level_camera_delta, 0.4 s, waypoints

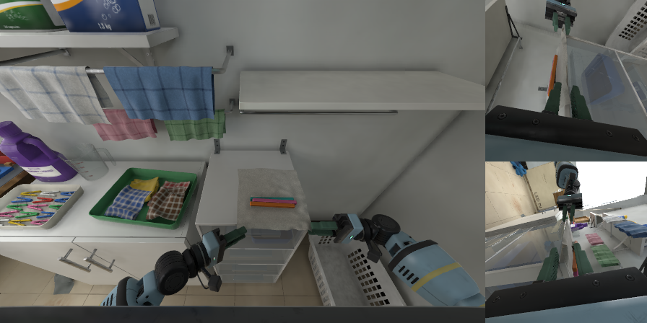R 228 512 233, -100 5 4, -5 -100 0, 29. L -3 511 218, 82 21 53, -17 98 -12, 19. Base. Head 0 43. Camera 1397, 0 68 73, 100 0 0

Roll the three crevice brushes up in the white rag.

R486500501 L498500513 B500500500 E499500
